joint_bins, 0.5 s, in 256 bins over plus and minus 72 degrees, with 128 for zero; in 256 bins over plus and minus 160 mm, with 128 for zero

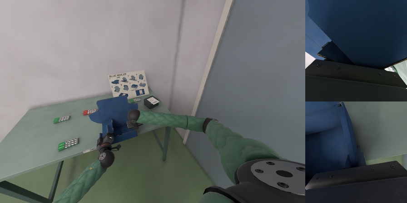R joints 47 39 -65 116 41 -91 -115, 700 -107 871, 33 0 -94, 1 -100 0, 9. L joints 17 34 -52 123 -49 -63 -60, 698 106 938, 100 2 0, -2 73 -68, 72. Torso joints 752. Base. Camera 141 -33 1527, 75 -31 -58, -38 -93 0

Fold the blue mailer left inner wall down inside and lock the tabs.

128 128 128 128 128 128 128 16 135 132 120 128 137 124 97 137 128 128 128 128
